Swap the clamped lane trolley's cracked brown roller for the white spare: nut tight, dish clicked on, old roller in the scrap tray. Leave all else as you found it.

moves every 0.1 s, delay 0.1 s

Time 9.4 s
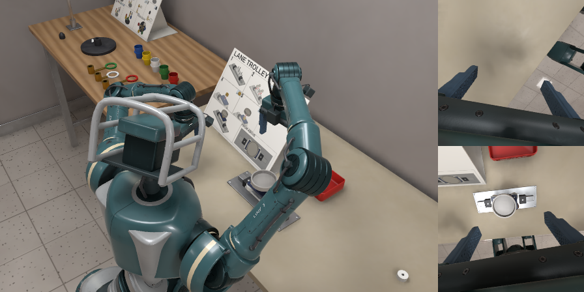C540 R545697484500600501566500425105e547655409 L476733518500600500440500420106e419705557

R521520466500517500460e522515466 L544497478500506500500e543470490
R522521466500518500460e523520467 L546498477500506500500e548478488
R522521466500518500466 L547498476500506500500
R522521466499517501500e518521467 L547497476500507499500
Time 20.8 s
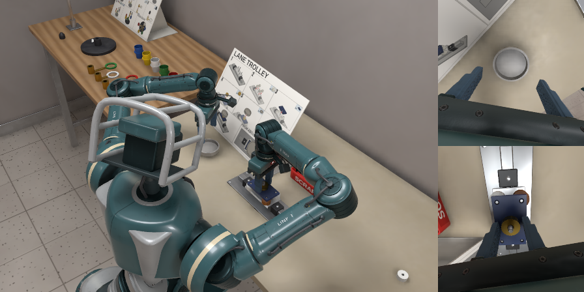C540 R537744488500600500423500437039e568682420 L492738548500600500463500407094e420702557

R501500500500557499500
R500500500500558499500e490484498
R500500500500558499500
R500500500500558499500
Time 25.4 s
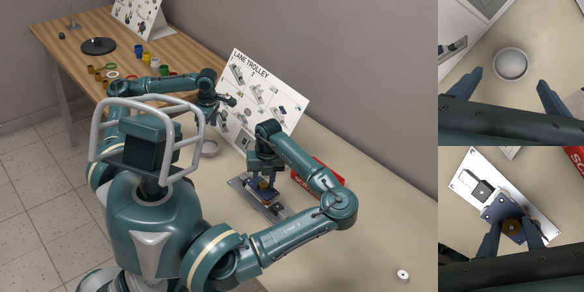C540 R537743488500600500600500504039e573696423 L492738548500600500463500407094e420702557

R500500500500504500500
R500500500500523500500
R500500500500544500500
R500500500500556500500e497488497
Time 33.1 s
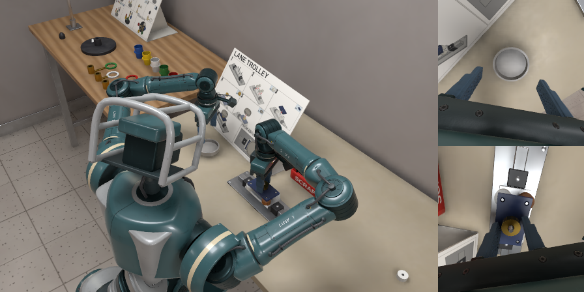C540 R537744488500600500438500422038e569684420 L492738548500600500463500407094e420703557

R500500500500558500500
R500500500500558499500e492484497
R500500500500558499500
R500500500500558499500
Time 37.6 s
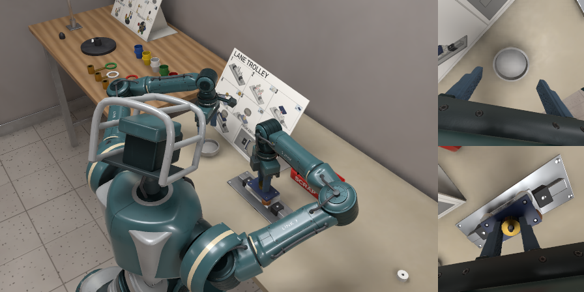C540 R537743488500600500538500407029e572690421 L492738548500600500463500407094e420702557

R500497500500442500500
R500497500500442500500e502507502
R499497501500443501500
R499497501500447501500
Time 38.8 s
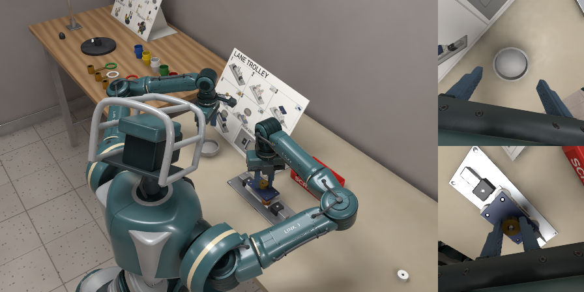C540 R537743488501600500600499506029e573697423 L492738548500600500463500407094e420702557

R499478500
R500481500e496489500
R500489500e497492500
Re499496499
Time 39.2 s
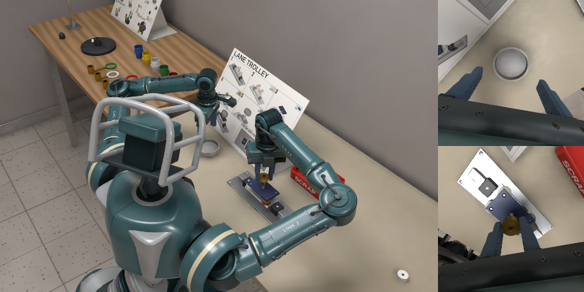C540 R537734488500600500600500506029e572693423 L492738548500600500463500407094e420703557

hold
hold
R511501486500504500500 L511499485500503500474
R522504472500508500500 L522498470500507500500e525492499
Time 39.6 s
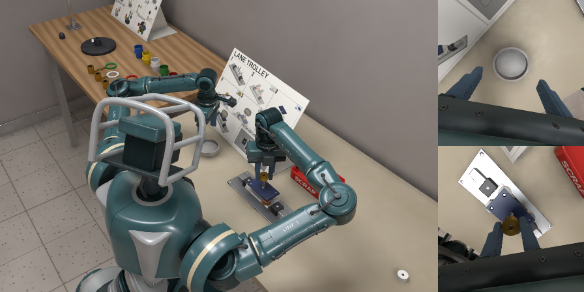C540 R537734487501600500600499506029e572692423 L492738548500600500463500407094e420702557

R530505461501511501500 L530496460500511500500e535489497
R531506458500513501500 L532495458500511500500e540490495
R532506458499513500500 L533496456500511500500e543490492
R532506458499512500500 L533497456500512500500e543490489
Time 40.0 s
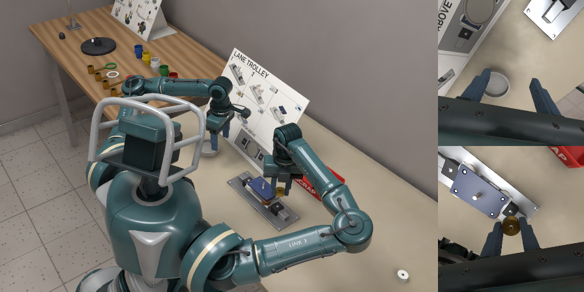C540 R550736471500600501599500489029e577696406 L505737531500600500449500414068e434699555

R532505457500512500500 L533496456500512500500e544491486
R532505458500513500500 L533496456499512499500e544492483
R532506458500513500500 L532496456499512499500
R531508459499513500500 L532496457500512500500
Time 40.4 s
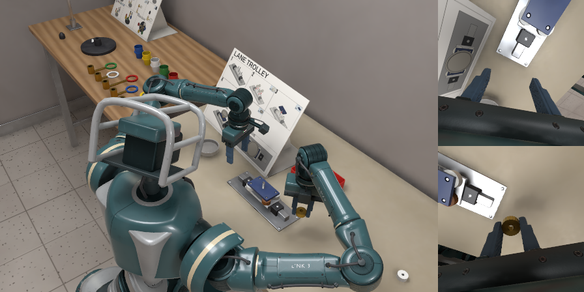C540 R563739453500600501596501471029e578701384 L519735512500600500435500424068e452695549

R528516463499511500500 L532496457500511500500
R524526469500509500500 L532497457500511499500
R514534481500506500500 L529497462500510499500e533494471
R505537493 L524497468500508500500e526494474
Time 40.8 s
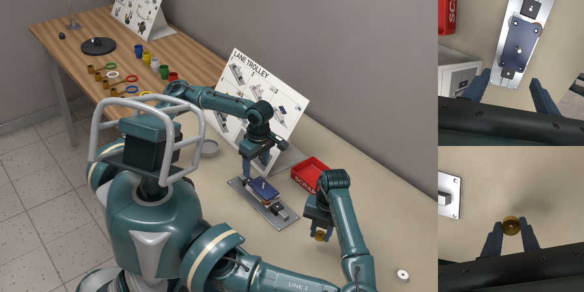C540 R574747438499600500590501457029e574708367 L532733494500600500424500436068e470693539

R500530500 L514498482500505500500
R500519501500500500513
R500509500 L500500500
R500503500
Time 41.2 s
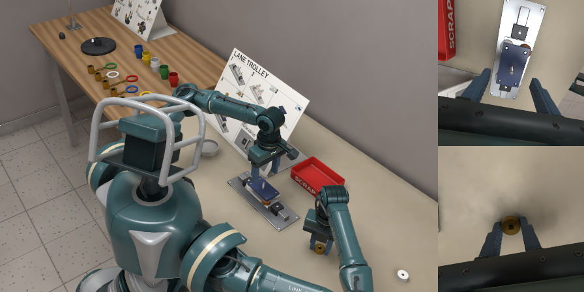C540 R575758438499600500590500456032e573712363 L537733488499600500420500440068e478691531

hold
hold
hold
R500489500500500500500 L500515500
R500476500 L500530500
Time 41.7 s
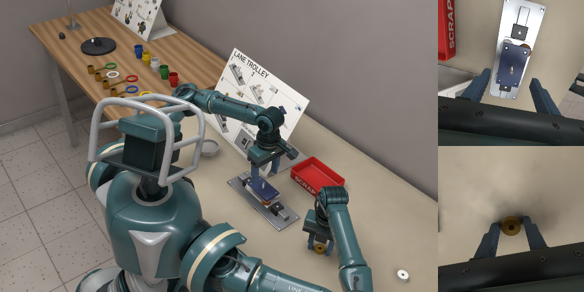C540 R575758438500600500590500456042e573713363 L537733488500600500420500440068e478691531

R500465500e500486504 L499536500499500500500
R500463500e501487506 L499531500499500499474
R500467500e501489505 L500519499
R500475500
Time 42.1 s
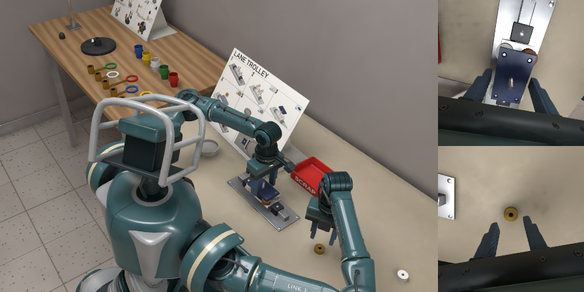C540 R575746438500600500590500456042e573708365 L537746488500600499420500440064e478698534

R500485500
L500500500
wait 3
L500498500
L500488500
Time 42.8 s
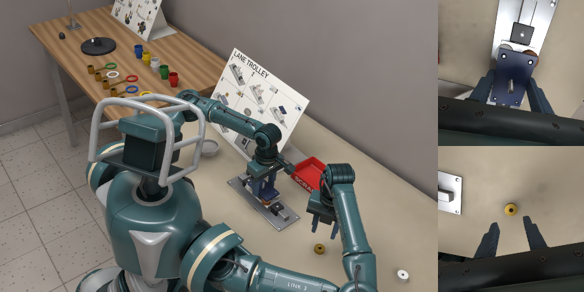C540 R575739438499600500590501456042e573706366 L537747488501600499420500440054e478699534

L500477500
L500472500
L500474500
L500483500
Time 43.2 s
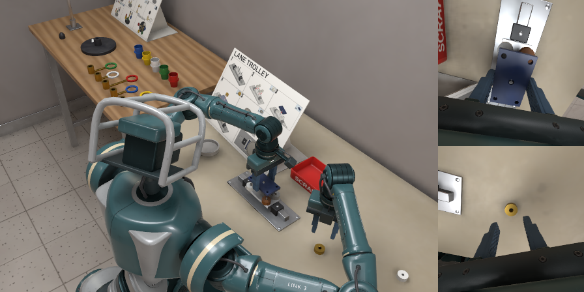C540 R575739438499600500590501456042e573706366 L537740488501600499420500440054e478696533

Le499493498
hold
hold
R488499513 L484500510
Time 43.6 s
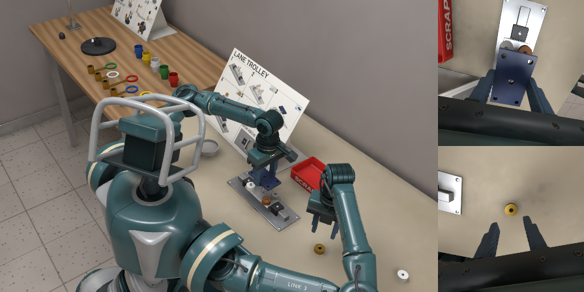C540 R575739438499600500590501456042e573706366 L537735488501600499420500440054e477693532

R475497527 L469499521
R465496538 L458499529500500500500
R463496540500500499500 L455499530
R462496540e506482548 L454499530e455502526
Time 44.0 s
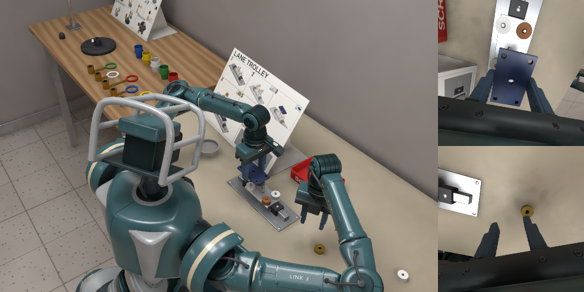C540 R566738447500600500590500456042e576703376 L526735495501600499420501440054e468694541

R462496541e502481550 L454498531e452502523
R462496541500500500500e498483551 L454498531500500501500e450505522
R463496540e495485551 L454499531e449508518
R467496536 L453499531e447509514
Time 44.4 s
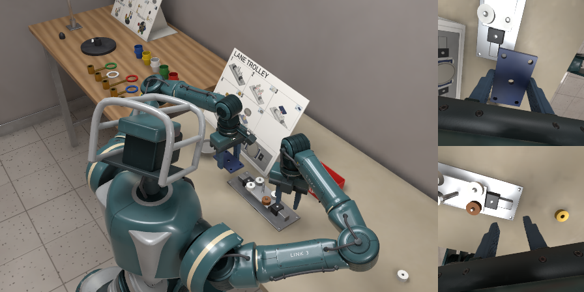C540 R550736465500600500590500456042e578696397 L507735507501600500420501441054e448695551

R473497529 L454499530e446510510
R484498517 L459498527
L467498522
L481499512
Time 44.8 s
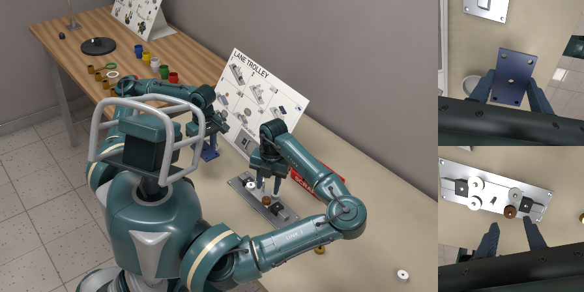C540 R539735477500600500590500456042e575692412 L488735520501600499420500440054e425700556

hold
hold
hold
R501515500
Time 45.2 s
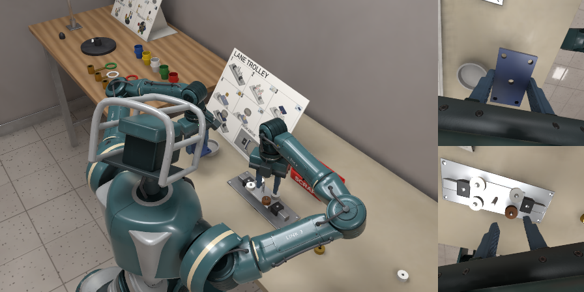C540 R539735477500600500590500456042e575692412 L483735523500600500420500441054e420701556

R501529500
R502535500
R501529500
R501518500
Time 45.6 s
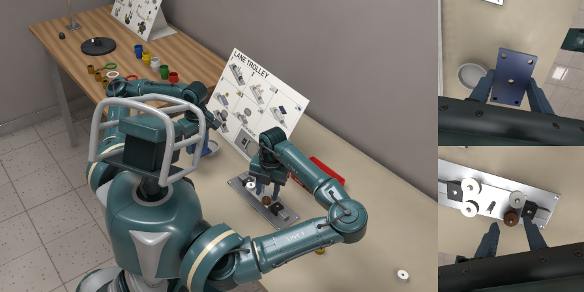C540 R539743477500600500590500456042e576696412 L484735523500600500420500441054e420701556

R500507500
hold
R500500500500500500474
hold
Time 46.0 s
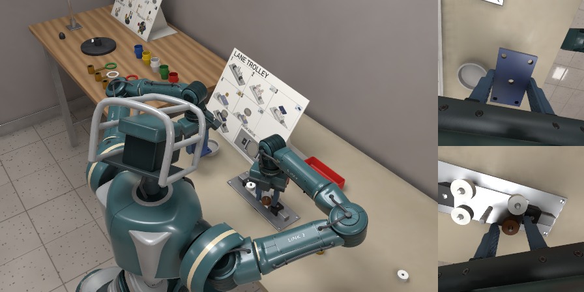C540 R539749477500600500590500456042e577699412 L484735523500600500420500441054e420701556

hold
hold
hold
hold
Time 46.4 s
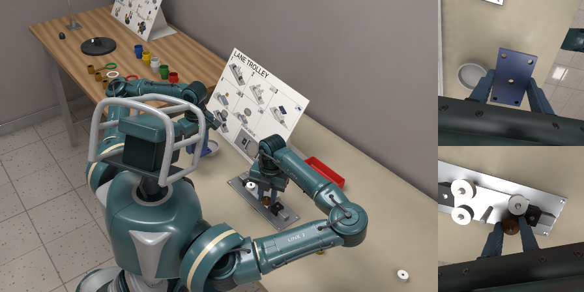C540 R539749477500600500590500456027e577699413 L484735523500600500420500441054e420701556

R500498500
R500489500
R500480500
R500475500e496485499
R500474500
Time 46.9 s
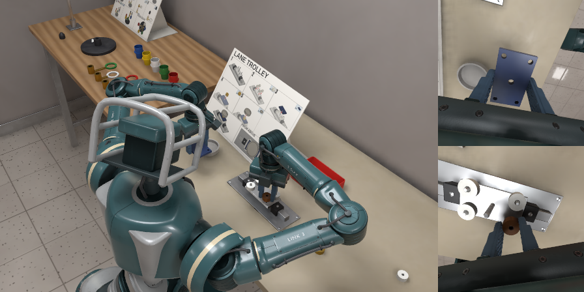C540 R539744477500600500590500456027e576697412 L484735523500600500420500441054e420701556

R500476499
R500479500
R500487500
hold
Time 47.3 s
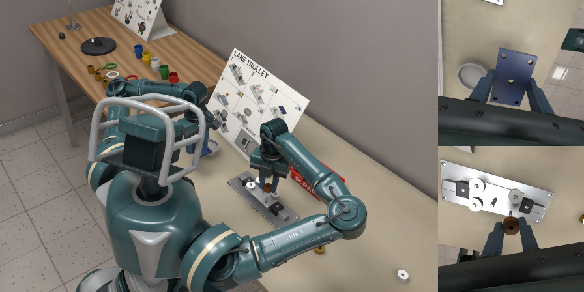C540 R539734477500600500590500456027e575692412 L484735523500600500420500441054e420701556

hold
R500500500
R503500502
R516501509
R530503518
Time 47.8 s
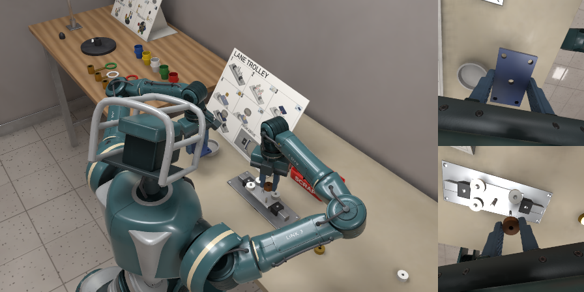C540 R540734477500600500590500456027e575691412 L484735523500600500420500441054e420701556

R541505525
R545506528e499506512
R547505529e497504514
R548505529e496504518
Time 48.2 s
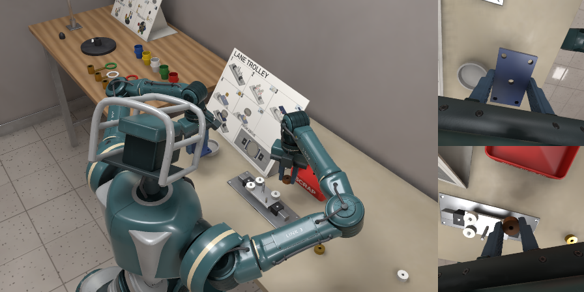C540 R558736488499600499590500456027e575695416 L484735523500600500420500441054e420701556

R548505529e494504523
R547505528
R542504525
R534503521
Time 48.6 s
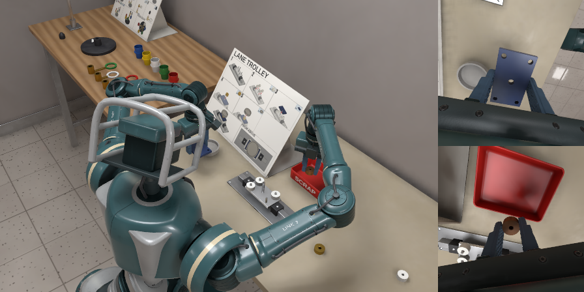C540 R575738498499600499590500456027e572697425 L484735523500600500420500441054e420701556

R520502512
R507501505
hold
hold
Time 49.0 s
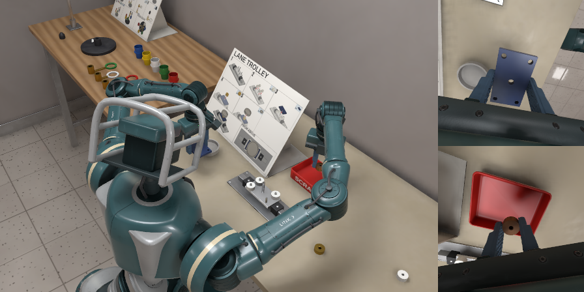C540 R584739503500600499590500456027e570698432 L484735523500600500420500441054e420701556

R500515500 L500500501
R500530500
R500538500
R500534500501500500500
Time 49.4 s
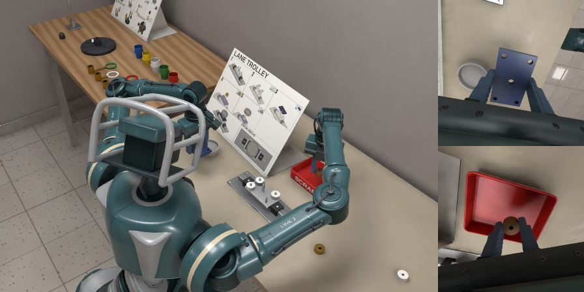C540 R584747504500600499590499456027e571701431 L484735523500600500420500441054e420701556

R500527500
R500517500500500500512
R500508500
hold
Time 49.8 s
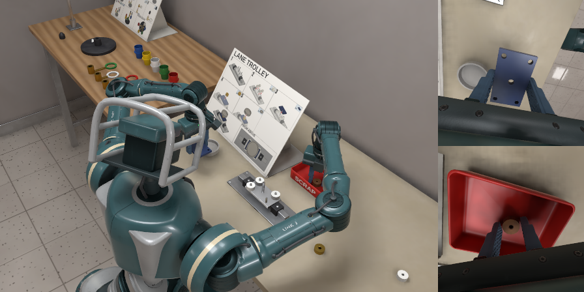C540 R584757504500600500590499456038e573706430 L484735523500600500420500441054e420701556

hold
hold
hold
R500483500
R500466499
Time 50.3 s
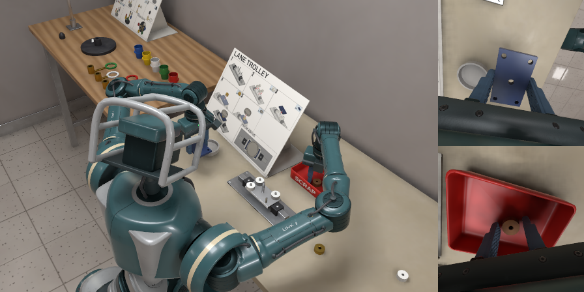C540 R585757504501600500590499456039e573706430 L484735523500600500420500441054e420701556

R503458492501501500500
R508464482500503500503
R517479467500506500500
R522494455500508500500
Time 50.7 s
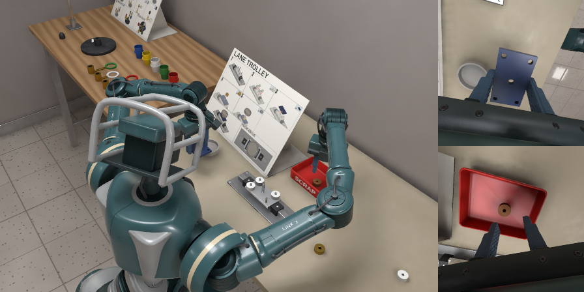C540 R587741498501600500588499453042e572700427 L484735523500600500420500441054e420701556

R525502448500510501500
R525503448500510501500e511502453
R525503449499509500500e507502455
R525503448499509500500e504503455
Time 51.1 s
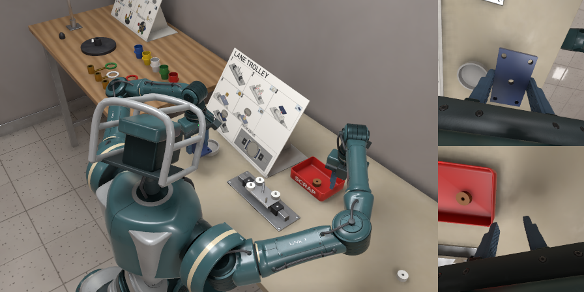C540 R597741477500600501581500442042e578700408 L484735523500600499420500441054e420701556

R525503448500510500500
R525502448500510500500
R525502449500509501500
R525503449500509501500
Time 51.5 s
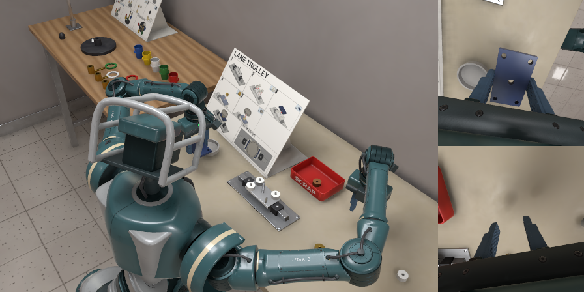C540 R606742458501600501573500432042e579702389 L484735523500600500420500441054e420701556

R526503449500510500500
R526503448499510500500
R525502448499510500500
R525503450500509500500
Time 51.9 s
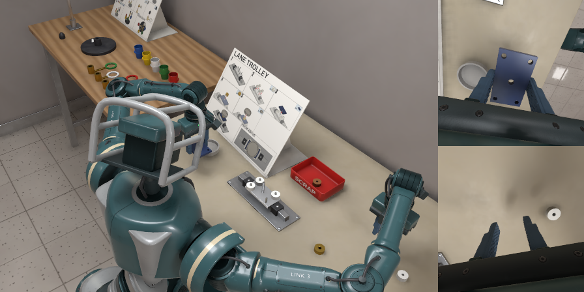C540 R618744433500600500562500421042e577706375 L484735523500600500420500441054e420701556

R523502455500508500500
R519502462500507500500
R511501477
hold
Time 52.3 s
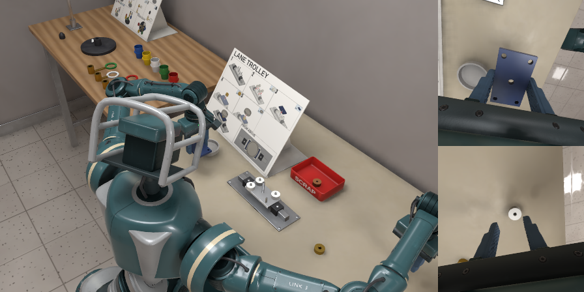C540 R626744417499600501553501415042e574708366 L484735523500600500420500441054e420701556

R500500500499500499500
hold
hold
R500514500e499501497
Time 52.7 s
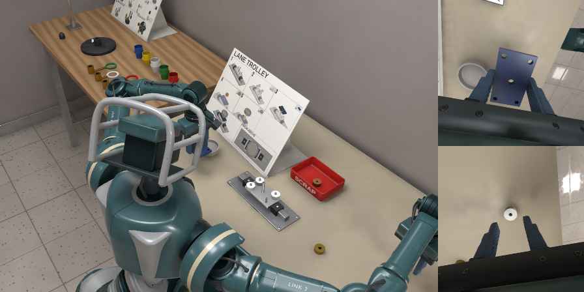C540 R627745415500600500552500415042e574709365 L484735523500600500420500441054e420701556

R499528501e498503495
R499534500e499508495
R499528500e499507496
R500517500e500505498
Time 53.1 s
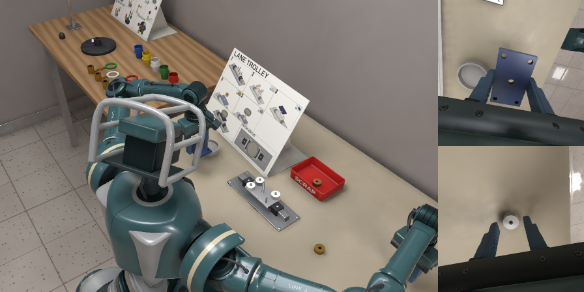C540 R627755415500600500553500415042e573710364 L484735523500600500420500441054e420701556

R500506500e500503499
hold
R500500500500500501474
hold
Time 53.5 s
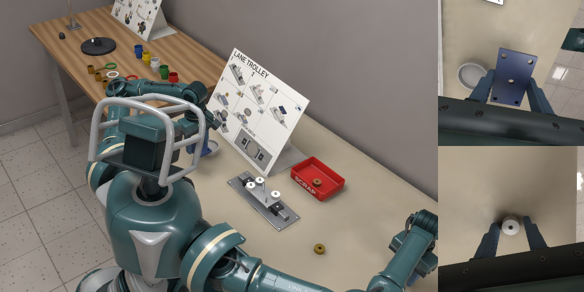C540 R627758415500600500552500415042e573712363 L484735523500600500420500441054e420701556

R500500500500500500500
hold
hold
hold
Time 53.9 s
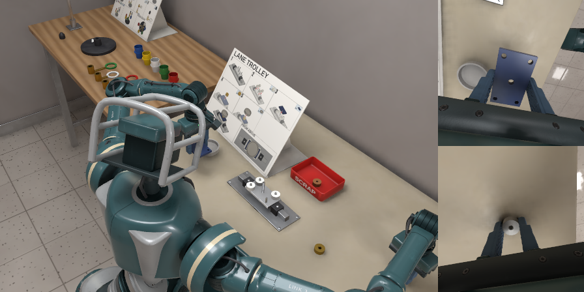C540 R627758415500600500552500415027e573712363 L484735523500600500420500441054e420701556

R500498500
R500489500
R500477500
R500469500
R500466500
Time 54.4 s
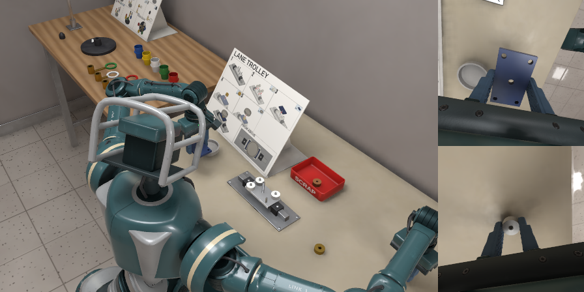C540 R627754415500600500552500415027e573711364 L484735523500600500420500441054e420701556

R500470500
R500476500
R500487500
hold
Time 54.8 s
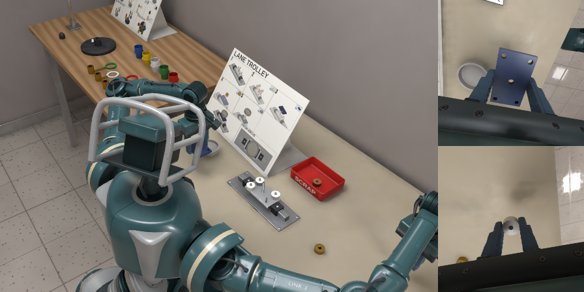C540 R627741415500600500552500415027e574707366 L484735523500600500420500441054e420701556

hold
hold
R485499510500499500500
R470498521500498500500
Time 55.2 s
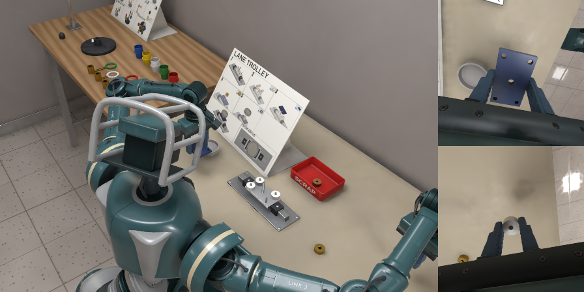C540 R626740415500600500552500415027e574707366 L484735523500600500420500441054e420701556

R461497528500497500500e498497497
R457498530500496501500
R456497531500496501500
R455497531500497501500
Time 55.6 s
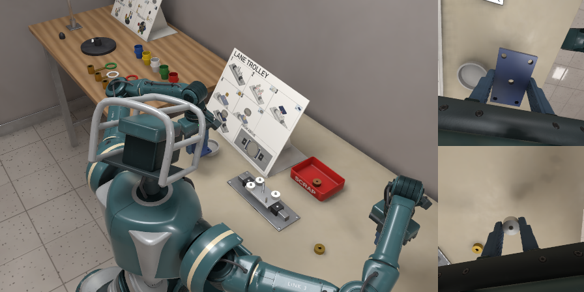C540 R612739425500600500556500417027e573706365 L484735523500600500420500441054e420701556

R456497530500497500500
R456498531500496500500
R456498531500496501500e505491518
R456497531500497501500e505489520
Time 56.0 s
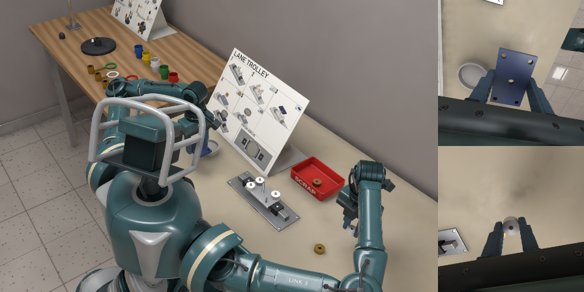C540 R592738440501600500561499420027e575705369 L484735523500600500420500441054e420701556

R456497530500497500500e505489524
R456497530500496500500e505490527
R456497531500496501500e504488530
R456497531500496501500e503487533
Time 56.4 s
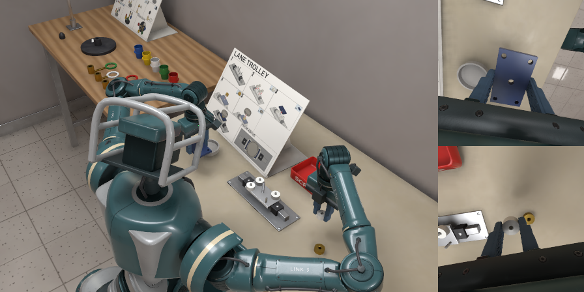C540 R573737453501600500565499424027e577700379 L484735523500600500420500441054e420701556

R457497531500497500500e501486535
R457498530500497500500
R457497530501496500500
R457497530501496501500
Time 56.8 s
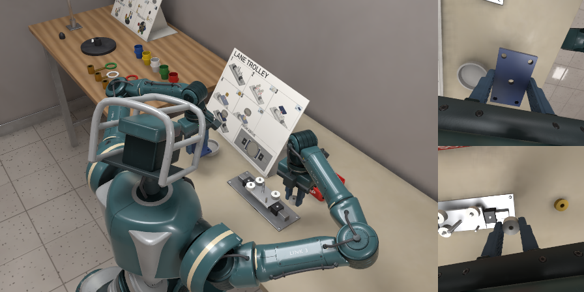C540 R555735466501600499568499427027e577695394 L484735523500600500420500441054e420701556

R462498527500497501500
R469498522500498500500e491488531
R482499513
hold
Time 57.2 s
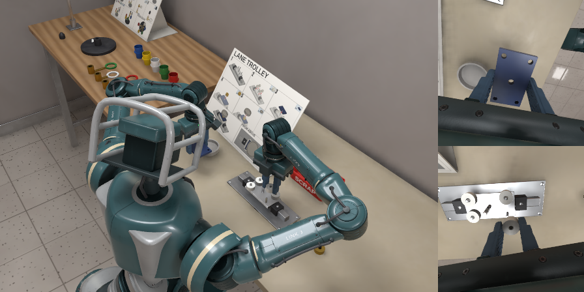C540 R540734477500600500571500430027e575690410 L484735523500600500420500441054e420701556

R500500500
hold
R500501500
R500509500
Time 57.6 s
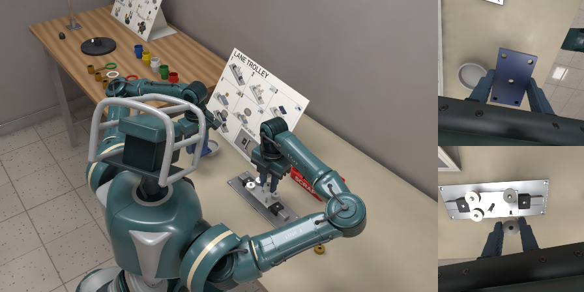C540 R539734477500600500571500430027e574689412 L484735523500600500420500441054e420701556

R500517500
R500520500
R500518499
R500514499
